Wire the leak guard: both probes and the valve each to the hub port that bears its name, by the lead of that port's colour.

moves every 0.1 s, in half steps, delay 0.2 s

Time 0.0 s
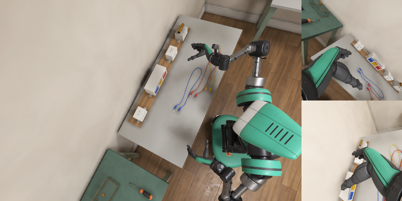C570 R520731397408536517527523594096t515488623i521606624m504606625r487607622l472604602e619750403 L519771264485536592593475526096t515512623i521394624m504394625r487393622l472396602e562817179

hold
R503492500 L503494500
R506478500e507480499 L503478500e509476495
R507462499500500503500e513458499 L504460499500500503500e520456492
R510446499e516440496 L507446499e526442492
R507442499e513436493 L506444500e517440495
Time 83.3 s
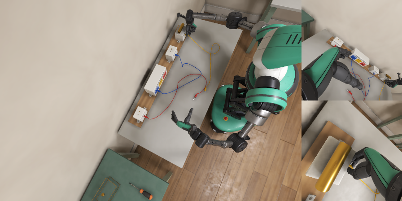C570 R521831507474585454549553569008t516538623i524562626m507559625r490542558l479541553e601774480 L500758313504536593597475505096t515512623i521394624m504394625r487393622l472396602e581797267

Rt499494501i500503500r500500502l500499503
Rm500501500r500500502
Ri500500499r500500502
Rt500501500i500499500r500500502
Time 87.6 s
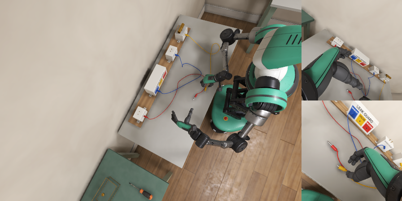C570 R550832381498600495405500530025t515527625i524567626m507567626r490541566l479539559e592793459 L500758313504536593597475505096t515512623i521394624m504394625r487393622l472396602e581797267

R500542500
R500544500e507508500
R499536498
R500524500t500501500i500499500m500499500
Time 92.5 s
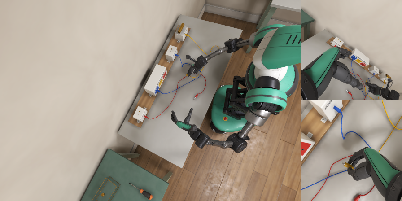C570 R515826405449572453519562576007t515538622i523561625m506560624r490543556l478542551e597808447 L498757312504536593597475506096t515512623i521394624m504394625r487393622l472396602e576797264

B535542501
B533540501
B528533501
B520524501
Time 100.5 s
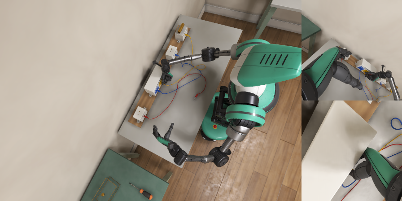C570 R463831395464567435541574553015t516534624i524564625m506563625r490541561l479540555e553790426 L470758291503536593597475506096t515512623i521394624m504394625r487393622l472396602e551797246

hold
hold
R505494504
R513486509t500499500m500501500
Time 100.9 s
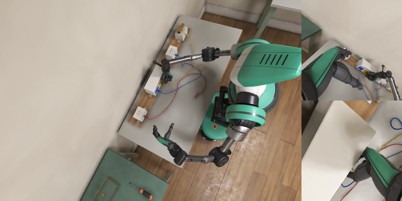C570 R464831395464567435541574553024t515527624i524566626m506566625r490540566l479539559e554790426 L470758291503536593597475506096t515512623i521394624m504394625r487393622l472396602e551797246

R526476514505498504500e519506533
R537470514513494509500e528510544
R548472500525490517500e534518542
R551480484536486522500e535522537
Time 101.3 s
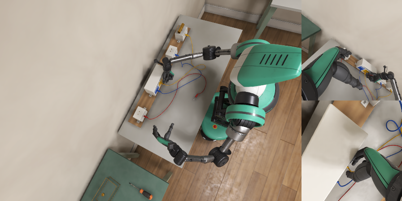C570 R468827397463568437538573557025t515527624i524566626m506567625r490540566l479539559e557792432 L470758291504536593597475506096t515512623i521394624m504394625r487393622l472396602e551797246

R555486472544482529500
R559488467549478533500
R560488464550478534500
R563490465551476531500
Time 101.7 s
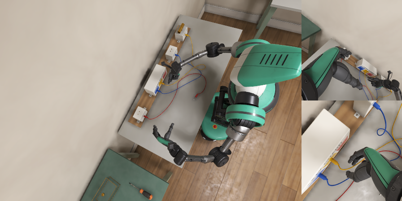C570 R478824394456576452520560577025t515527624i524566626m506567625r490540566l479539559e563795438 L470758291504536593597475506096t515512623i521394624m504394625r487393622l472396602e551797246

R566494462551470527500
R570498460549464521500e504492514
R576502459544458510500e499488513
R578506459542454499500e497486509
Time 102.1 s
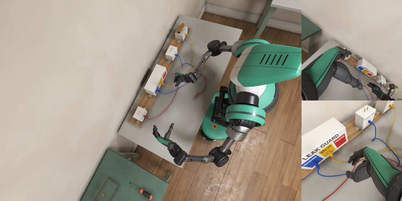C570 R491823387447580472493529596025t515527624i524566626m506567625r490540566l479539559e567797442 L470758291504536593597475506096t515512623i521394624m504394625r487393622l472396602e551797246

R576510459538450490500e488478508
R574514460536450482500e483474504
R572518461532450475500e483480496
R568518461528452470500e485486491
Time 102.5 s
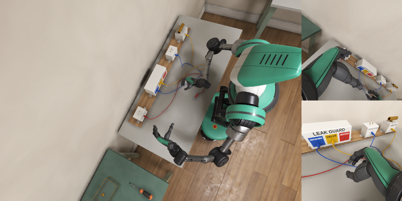C570 R508825379456588480460501592025t515527624i524566626m506567625r490540566l479539559e566793444 L470758291503536593597475506096t515512623i521394624m504394625r487393622l472396602e551797246

R561518466524456468500e482490487
R553516468523460469500
R543514475518468472500
R532510479512476478500
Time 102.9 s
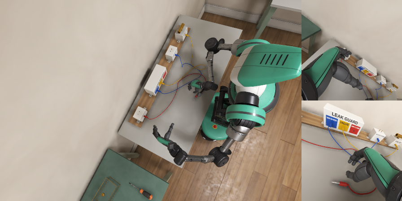C570 R523829372481597488432495573025t515527624i524566626m506567625r490540566l479539559e563790442 L470758291503536593597475506096t515512623i521394624m504394625r487393622l472396602e551797246

R522508486507484486500e489492490
R515506493506490491500e488486496
R508502497502494496500
R503500498501498497500
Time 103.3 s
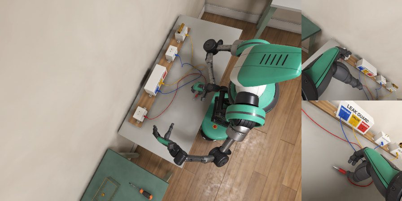C570 R530832368496600496420500560025t515527624i524566626m506567625r490540566l479539559e559788439 L470758291503536593597475506096t515512623i521394624m504394625r487393622l472396602e551797246

hold
hold
R500506500
R500516500
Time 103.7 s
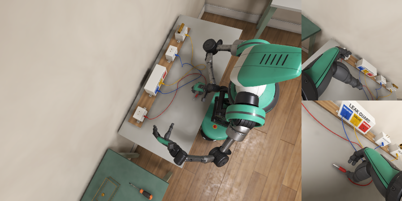C570 R530832368497600496419500559025t515527624i524566626m506567625r490540566l479539559e559788439 L470758291503536593597475506096t515512623i521394624m504394625r487393622l472396602e551797246

R503528501498502501500
R503538501
R504542500
R504542500
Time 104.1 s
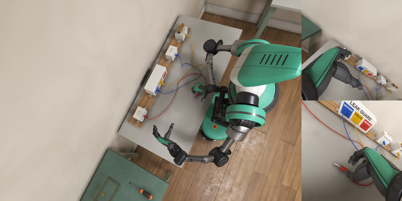C570 R530836368497600495420501560025t515527624i524566626m506567625r490540566l479539559e560789439 L470758291503536593597475506096t515512623i521394624m504394625r487393622l472396602e551797246

R503532501500502500500e504506500
R503522501t500503500i500498500m500498500e500502500
R500510500t501504500m500499500
R500510500500500500500t501510498i499495499m500497499r500500498l500500499
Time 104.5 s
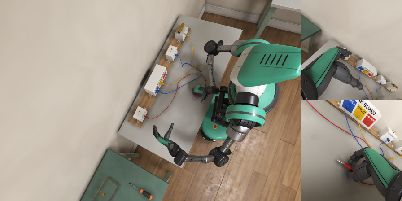C570 R531843368497600495420500561025t514527624i524566625m506566625r490540566l479539559e561792439 L470758291503536593597475506096t515512623i521394624m504394625r487393622l472396602e551797246

Rt502517496i499492498m500493498r500500497l501500497
Rt503518495i499492498m500493498
R498510504i499494498m500494498r500500497l501501497
Ri499494498m500496499r500500497l500500498
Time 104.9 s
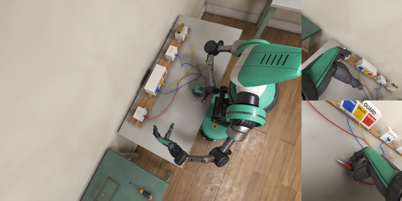C570 R531844367497600495420501561010t515535623i523560624m506562623r490540564l479539557e561792439 L470758291503536593597475506096t515512623i521394624m504394625r487393622l472396602e551797246

Rt502510497l500500498
Rt502511497r500500497l500500498
Ri499494499m500497499l500501498
hold
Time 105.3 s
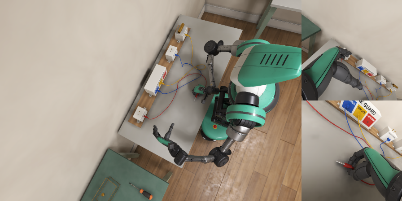C570 R531844367496600495420500561008t515537623i523560624m506559623r490540560l479540554e561792439 L470758291503536593597475506096t515512623i521394624m504394625r487393622l472396602e551797246

Rt502512496m500496499r500501498l500501498
hold
Rt502513496i499493498
R501504502r499501499l500501499
R501496502
R497478502500502500500
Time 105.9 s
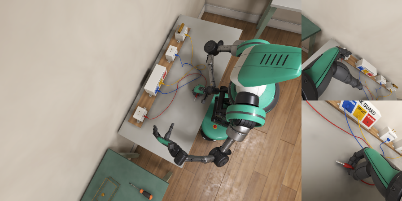C570 R531844367496600495420500561007t515537623i523559625m506559624r490541557l478541552e561792439 L470758291503536593597475506096t515512623i521394624m504394625r487393622l472396602e551797246

R489456505498506504500m499495498r500502499
R477448512495516510500
R461456525490532518500
R444464536486544526500e505496511
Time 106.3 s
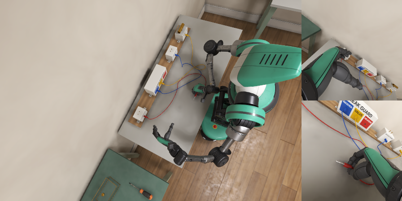C570 R529838368494600494422499563007t515537623i523560625m506559624r490543556l478542551e561791439 L470758291503536593597475506096t515512623i521394624m504394625r487393622l472396602e551797246

R433466540482550531500e502492511
R431468544478554528500e503490512
R436472548475554523500e511498514
R442478551468552516500e519506519
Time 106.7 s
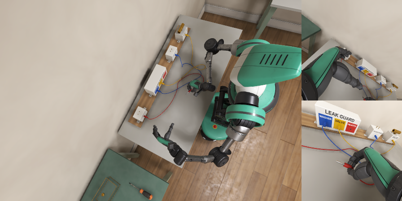C570 R514829376470595487451497587007t515537623i523560625m506559624r490543556l478542551e562789442 L470758291503536593597475506096t515512623i521394624m504394625r487393622l472396602e551797246

R447486555462550510500e528512525
R454494558456548505500e536514529
R460498559452544500500
R467502557450538496500
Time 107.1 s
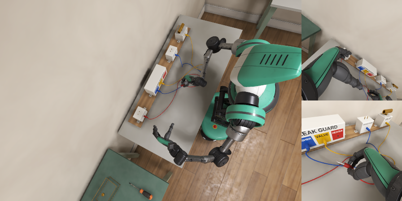C570 R504826386458588478482515597007t515537623i523560625m506559624r490543556l478542551e565791445 L470758291503536593597475506096t515512623i521394624m504394625r487393622l472396602e551797246

R474504552454534494500
R481506545458528494500
R485506536465520494500
R488504526475514495500
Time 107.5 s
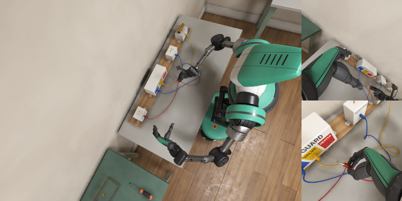C570 R497826397452579462509548587007t515537623i523560625m506559624r490543556l478542551e574793451 L470758291503536593597475506096t515512623i521394624m504394625r487393622l472396602e551797246

R494502516485508498500
R497502509492504498500
R499500503497502499500
R500500500
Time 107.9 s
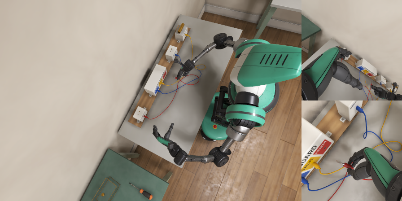C570 R495826401450573453518561577007t515537623i523560625m506559624r490543556l478542551e578795454 L470758291503536593597475506096t515512623i521394624m504394625r487393622l472396602e551797246

hold
hold
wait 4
R497502499496500498500
R492504503492502495500
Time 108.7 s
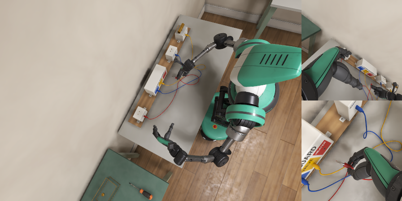C570 R495827402450573453518562577007t515537623i523560625m506559624r490543556l478542551e579795454 L470758291503536593597475506096t515512623i521394624m504394625r487393622l472396602e551797246

R484506505486506490500e491496497
R476510511480508484500
R465514515475510480500
R457518518472510478500
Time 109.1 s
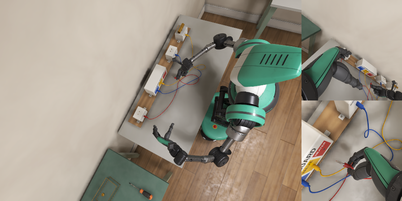C570 R492828402453572449524566571007t515537623i523560625m506559624r490543556l478542551e578795453 L470758291503536593597475506096t515512623i521394624m504394625r487393622l472396602e551797246

R454518520473510480500
R454516520479508485500
R464510518490504492500
R479504511496502498500
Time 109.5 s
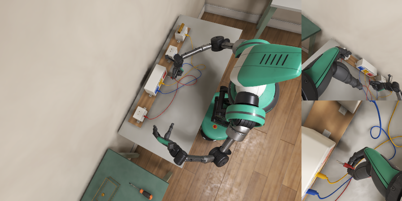C570 R484831405459568439539574556007t515537623i523560625m506559624r490543556l478542551e572795449 L470758291503536593597475506096t515512623i521394624m504394625r487393622l472396602e551797246

R492500505
R498500501500500500500
R500500500
hold
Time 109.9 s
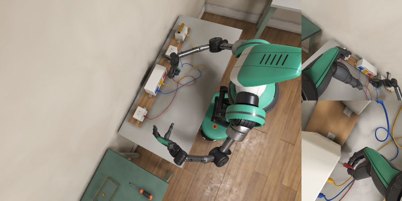C570 R480832408460567437541574553007t515537623i523560625m506559624r490543556l478542551e569794446 L470758291503536593597475506096t515512623i521394624m504394625r487393622l472396602e551797246

hold
R497498502
R493498504
R493498504
R495500503
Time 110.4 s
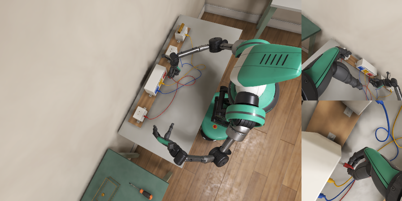C570 R479832408460567437541574553007t515537623i523560625m506559624r490543556l478542551e568793446 L470758291503536593597475506096t515512623i521394624m504394625r487393622l472396602e551797246

R495500503
R493500504
R492498505
R491498504
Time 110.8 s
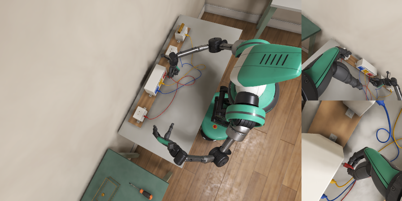C570 R478832408460567437541574553007t515537623i523560625m506559624r490543556l478542551e568793446 L470758291503536593597475506096t515512623i521394624m504394625r487393622l472396602e551797246

R489498505
R489500505503500501500
R490500506
R490500506
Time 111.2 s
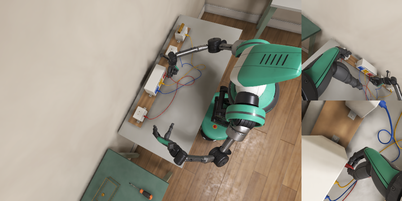C570 R476832409460567437541574553007t514537623i523560625m506559624r490543556l478542551e566792445 L470758291503536593597475506096t515512623i521394624m504394625r487393622l472396602e551797246

R500500500500500500500
hold
hold
hold
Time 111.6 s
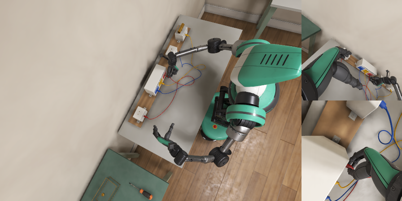C570 R475832410461567437541574553007t514537623i523560625m506559624r490543556l478542551e566792444 L470758291503536593597475506096t515512623i521394624m504394625r487393622l472396602e551797246

hold
hold
R496498505
R492498505t504522491i498487496m500491496
R487498506t505528487i498484494m500488494
